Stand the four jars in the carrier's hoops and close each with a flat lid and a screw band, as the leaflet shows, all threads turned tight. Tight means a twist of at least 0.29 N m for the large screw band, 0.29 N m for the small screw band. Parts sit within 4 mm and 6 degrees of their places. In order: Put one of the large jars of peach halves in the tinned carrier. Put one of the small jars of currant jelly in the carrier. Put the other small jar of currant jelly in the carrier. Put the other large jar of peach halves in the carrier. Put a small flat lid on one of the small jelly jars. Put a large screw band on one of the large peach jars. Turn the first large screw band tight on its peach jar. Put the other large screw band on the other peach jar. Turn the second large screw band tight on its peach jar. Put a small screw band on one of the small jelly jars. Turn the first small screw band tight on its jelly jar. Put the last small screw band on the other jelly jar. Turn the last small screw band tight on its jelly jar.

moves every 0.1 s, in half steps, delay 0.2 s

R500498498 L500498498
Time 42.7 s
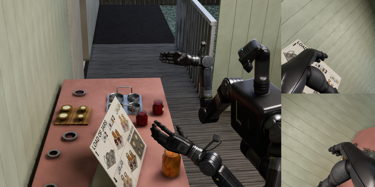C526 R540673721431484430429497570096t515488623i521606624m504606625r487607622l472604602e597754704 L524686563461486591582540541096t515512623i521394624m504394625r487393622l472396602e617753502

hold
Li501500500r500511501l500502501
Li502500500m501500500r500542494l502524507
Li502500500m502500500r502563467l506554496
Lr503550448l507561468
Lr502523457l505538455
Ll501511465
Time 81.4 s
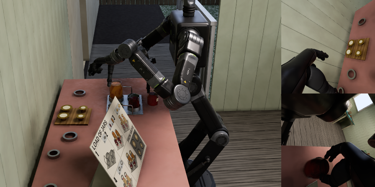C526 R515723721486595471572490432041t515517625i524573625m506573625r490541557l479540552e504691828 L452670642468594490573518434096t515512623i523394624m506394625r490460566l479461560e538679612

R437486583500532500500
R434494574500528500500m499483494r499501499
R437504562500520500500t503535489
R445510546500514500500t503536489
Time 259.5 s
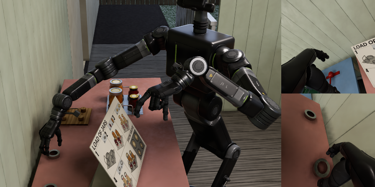C526 R397743605500600500447500415072t515503625i524590626m507590626r490540566l479539560e456675685 L506652524476594476590531530095t515508624i524399625m506398625r490460566l479461560e607655535

R501516504
R503508503
hold
hold
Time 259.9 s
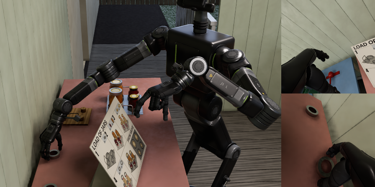C526 R397748605500600500447500415072t515503625i524590626m507590626r490540566l479539560e458677682 L506652524476594476590531530095t515508624i524399625m506398625r490460566l479461560e607655535

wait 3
R501496502
hold
hold
R501496502
hold
hold
Rt500504500i500495500m500495500
Rt500509500i500490500m500489500
Rt500510500i500489500m500488500
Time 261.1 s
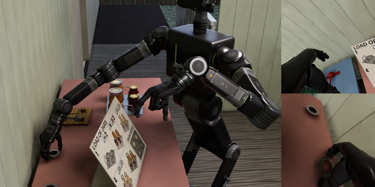C526 R397748605500600500447500415072t515503625i524590626m507590626r490540566l479539560e459677681 L506652524476594476590531530095t515508624i524399625m506398625r490460566l479461560e607655535

Rt500510500i500489500m500488500
Rt500509500i500495500m500494500
Rt500499499i500500499m500499499
Rt501515498i499494499m499493497r500500498l500500499
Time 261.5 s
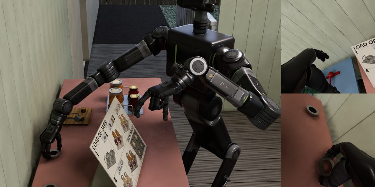C526 R397748605500600500447500415052t515511625i524579626m507579626r490540566l479539560e459677681 L506652524476594476590531530095t515508624i524399625m506398625r490460566l479461560e607655535

Rt502532493i498485497m499484495r500500497l501500497
Rt504543488i498479496m499479493r500500497
Rr500500497l501501497
R503490503t504543487i498477495m500477493r500500497
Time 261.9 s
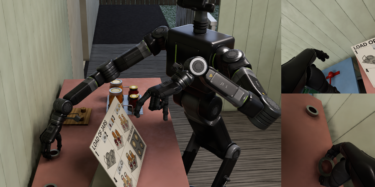C526 R397748605500600500447500415049t515513624i523577625m506578625r490540564l479539558e459677681 L506652524476594476590531530095t515508624i524399625m506398625r490460566l479461560e607655535

R503478503r500500497l500500498
R504468502500498500500i498478495r500500497l500500498
R507466496500494500500t503540489i498480496m499479494l500500498
R512466493500486500500t503537490i498482496m499481494r500501497l500501498
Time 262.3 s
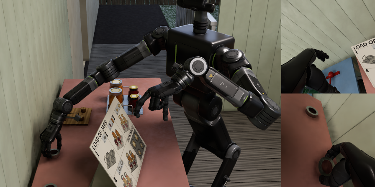C526 R398746605500600500447500415048t515513624i524576625m506577625r490540561l479540555e457676684 L506652524476594476590531530095t515508624i524399625m506398625r490460566l479461560e607655535

R519466485500476500500t503534492i498483497m499482495l500501498
R525466480499468498500t502531493i498485497m500484495l500501498e495484488
R529466476499462498500t502530494m500484496r499501499
R529466476500460500500t502529494i499486497m500485496l500501499
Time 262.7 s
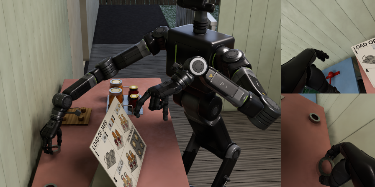C526 R400740603500600500455500411049t515513625i524576625m506577625r490541558l479541553e457675684 L506652524476594476590531530095t515508624i524399625m506398625r490460566l479461560e607655535

R529464476500462500500t502528494r500501499
R529460479500462500500r500501499
R532458479500460500500t502531493i498485497m500484495
R539450481499460498500t503535492i498483497m500482495r500501499
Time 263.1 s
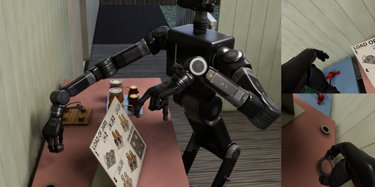C526 R406733597500600500484500401049t515512624i524576625m506577626r490542556l478542551e456671679 L506652524476594476590531530095t515508624i524399625m506398625r490460566l479461560e607655535

R548446483499462498500t503537491
R560438484500462500500i498482496m499481494
R568436485500462500500t503536491
R572440487502464499500
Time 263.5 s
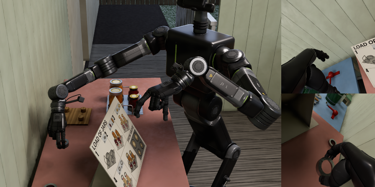C526 R413724593500600500509500400049t515513624i524576625m507577626r490543556l478542551e456668677 L506652524476594476590531530095t515508624i524399625m506398625r490460566l479461560e607655535

R565446488502466499500t503534492i498483497m500482495e497480497
R555456488500472500500e496480493
R540468493499480498500
R524480498500488497500
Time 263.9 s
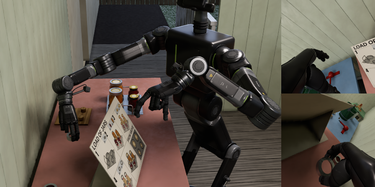C526 R428711589500600500537500407049t515512624i524576625m507577626r490543556l478542551e454664677 L507652524476594476590531530095t515508624i524399625m506398625r490460566l479461560e607654535

R511490501t503533493i498484497m499483495
hold
hold
Rt503532493i498485497m499484495
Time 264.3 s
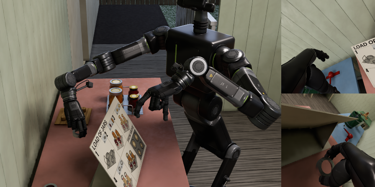C526 R433708588500600500544500410049t515512624i525576626m507577626r490543556l478542551e454663677 L507652524476594476590531530095t515508624i524399625m506398625r490460566l479461560e607654535

hold
hold
B499499500
B494496498
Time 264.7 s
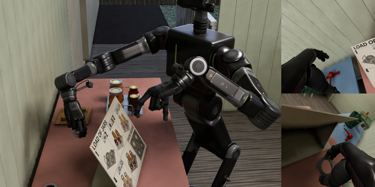C526 R433708588501600500544500410049t515512624i524576626m506577626r490543556l478542551e454663677 L507652524476594476590531530095t515508624i524399625m506398625r490460566l479461560e607654535

B488492496
R502496509498500501500 B481488493
B475484491
B469480489
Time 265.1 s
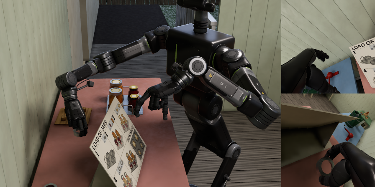C526 R434709594501600500543500410049t515512624i524576626m506577626r490543556l478542551e456663684 L507652529475594477591531529095t515508624i524399625m506398625r490460566l479461560e607654540

B464476487
B459473485
B455470484
B451468483
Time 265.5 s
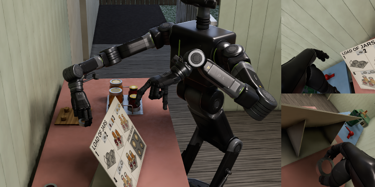C526 R437708614500600500540500408049t515512624i524576626m506577626r490543556l478542551e461663700 L508652547475594477591531526095t515508624i524399625m506398625r490460566l479461560e608654551

B447466481
B444464480
B442463480
B442462480
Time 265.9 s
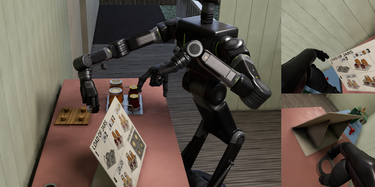C526 R443709646500600500534500406049t515512624i524576626m506577626r490543556l478542551e472663729 L510652575473594479593531521095t515508624i524399625m506398625r490460566l479461560e611654573

B440461479
B440462478
B442463479
B444464480
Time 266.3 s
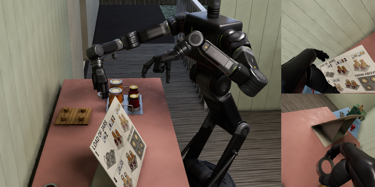C526 R453708684500600500528500404049t515512624i524576626m506577626r490543556l478542551e486663764 L515652608472594480594531515095t515508624i524399625m506398625r490460566l479461560e615654599

B445465481
B448466482
Ri498484496 B452468483
R500498500 B456471484
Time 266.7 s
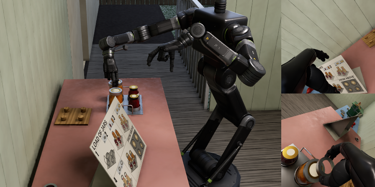C526 R466708722500600500522500402049t515512624i524576626m506577626r490543556l478542551e507663803 L523652643471594482595531509095t515508624i524399625m506398625r490460566l479461560e623654630

B461475486
Rt503534492m500483495 B466478488
B471481490
Rt503535491i498483496 B478485492
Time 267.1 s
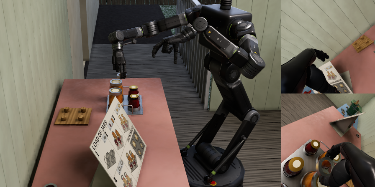C526 R475708747500600500517500402049t515512624i524576625m506577625r490543556l478542551e520663826 L529652665470594483595531504095t515508624i524399625m506398625r490460566l479461560e628654648

B483489494
B489493496
hold
hold
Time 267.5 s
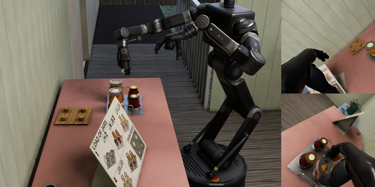C526 R480708757500600500516500401049t515512624i524576625m507577625r490543556l478542551e526663834 L532652674470594484595531503095t515508624i524399625m506398625r490460566l479461560e631654654

hold
Rt503534492
hold
hold
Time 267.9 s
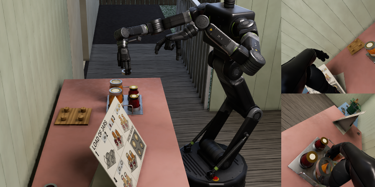C526 R480709757500600500516500401049t515512624i524576625m507577625r490543556l478542551e527663836 L531652673470594484595531503095t515508624i524399625m506398625r490460566l479461560e631654655

hold
Rt503533493i498484497
hold
hold
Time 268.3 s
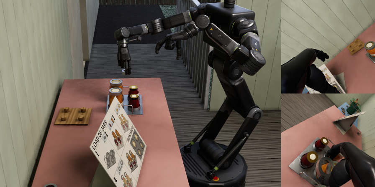C526 R480708757500600500515500401049t515512624i524576625m507577625r490543556l478542551e527663836 L532652674470594484595531502095t515508624i524399625m506398625r490460566l479461560e631654655

hold
R507500500500492500500 L502504518503494502500t500495500i500506500m500506500
R513504494500484500500 L503512535508488503500
R520510484500476500500 L500524558512482503500t500496500i500505500m500506500
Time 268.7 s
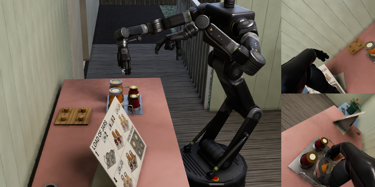C526 R480708757500600500516500401049t515512624i524576625m507577625r490543556l478542551e527663836 L532652674470594484595531503094t515508624i524399625m506399625r490460566l479461560e631654655

R527514477500472500500 L497534570517476504500t500496500i500503500m500504500
R533518472500470500500 L494544582520474506500t500496500
R535520473500470500500 L493550587523474508500t501486501i500507501m500507500r500500498l500500498
R532516478500476500500 L491556590526476508500t500499500i500501500m500501500r500500501l501500500
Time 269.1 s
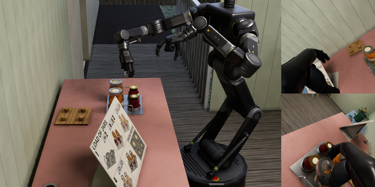C526 R484711753500600500533500406049t515512624i524576625m507577625r490543556l478542551e527664830 L531658686469594490592533520080t515502624i524406625m506406625r490460566l479461560e627658657

R525510483500484500500 L489560589528476509500
R514504493 L487564588528478512500l500500501
L485566584528478512500
L484568578528480512500
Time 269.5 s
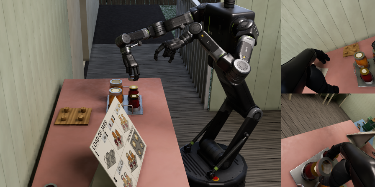C526 R490715748500600500547500412049t515512624i524576625m507577625r490543556l478542551e528665823 L529672706462593503584533544076t515499625i524408625m506408625r490460566l479461559e617672665

L481570576530482513500e485568552
L480574571530484513500e493566553
L477574567529484514500e501568556
L475578560531484515500e510568557
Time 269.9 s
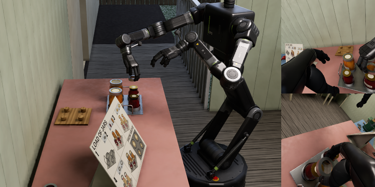C526 R490715748500600500547500412049t515512624i524576625m507577625r490543556l478542551e528665823 L525685720454588515575529559077t515499625i524408625m506408625r490460566l479461560e613683673

L472580556531486515500
L470582552532488517500
L469584547532490517500
L465586539532492517500e528546552
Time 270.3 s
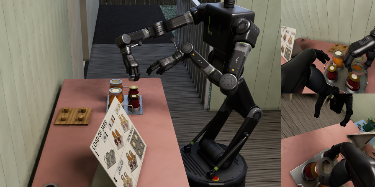C526 R490715748500600500547500412049t515512624i524576625m507577625r490543556l478542551e528665823 L518701733444578528566522572077t515499625i524407625m506408625r490460566l479461560e615697685

L463586531531492518500e524538547
R503498499 L458586523533494519500
L457586515533496519500
L459578504529498517500
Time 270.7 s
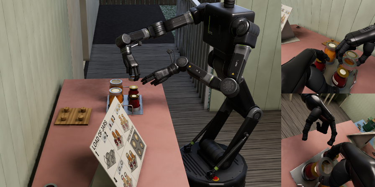C526 R490715748500600500547500412049t515512624i524576625m507577625r490543556l478542551e528665823 L510719741433563540559512580077t515499625i524407625m506408625r490460566l479461560e620707696

L463568497526500515500
L469552492520502513500e498510528
L479534488513502509500
L489516491
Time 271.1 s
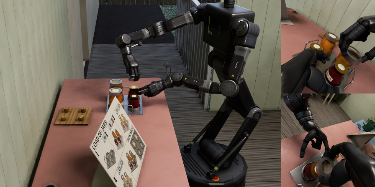C526 R490715748500600500547500412049t515512624i524576625m507577625r490543556l478542551e528665823 L502734743427545551558501582077t515499625i524407625m506408625r490460566l479461560e623713706

hold
hold
hold
hold
hold
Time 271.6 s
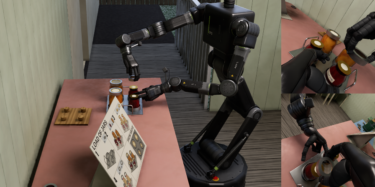C526 R490715748500600500547500412049t515512624i524576625m507577625r490543556l478542551e528665823 L499737742426541553558500581077t515499625i524407625m506408625r490460566l479461560e622714709

L501496498
L502496497
hold
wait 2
R504514498 L490504508
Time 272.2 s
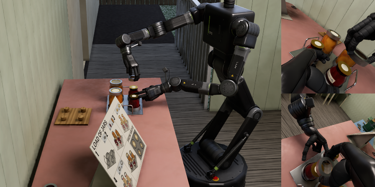C526 R490715748500600500547500412049t515512624i524576625m507577625r490543556l478542551e528665823 L499737741426541553558500581077t515499625i524407625m506408625r490460566l479461560e622714708

R505532496 L480510513
R507544497 L475510517
R503544499 L477508516
R502540501499500502500 L480504516
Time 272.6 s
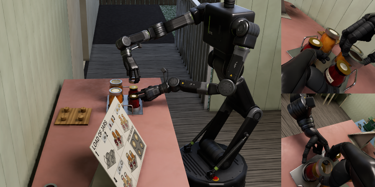C526 R491720747501600500547500412049t515512624i524576625m507577625r490543556l478542551e530667821 L496739743426541553558500581077t515499625i524407625m506408625r490460566l479461560e619714712

R503530499 L484504513
R503522499 L491500511
R503516499
hold
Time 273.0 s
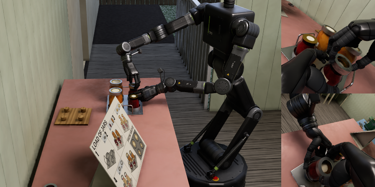C526 R491727747500600500547500412049t515512624i524576625m507577625r490543556l478542551e531669820 L492740746426541553558500581077t515499625i524407625m506408625r490460566l479461560e616713715

hold
L500498500500502500500
hold
hold
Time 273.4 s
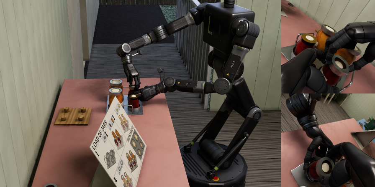C526 R491729747500600500547500412049t515512624i524576625m507577625r490543556l478542551e531670819 L492740746426541553558500581077t515499625i524407625m506408625r490460566l479461560e616713716

L503498499
Lt500495500i500505500m500506500
Lt500490500i500511500m500511500
Lt500489500i500512500m500512500
Lt500489500i500512500m500512500
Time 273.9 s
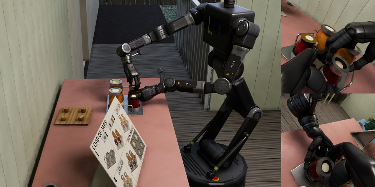C526 R491729747500600500547500412049t515512624i524576625m507577625r490543556l478542551e531670819 L492740746427541554559500581067t515495625i524413625m506413625r490460566l479461560e616713715

Lt500501500i500501500m501500500
Lt501485499i499507500m500506499r500500498l500500499
Lt502468494i498514498m500513496r500500497l501500497
Lt503457489i498521497m499520495
R502500501500506500500 Li498522496m499520494r500500497l501499497
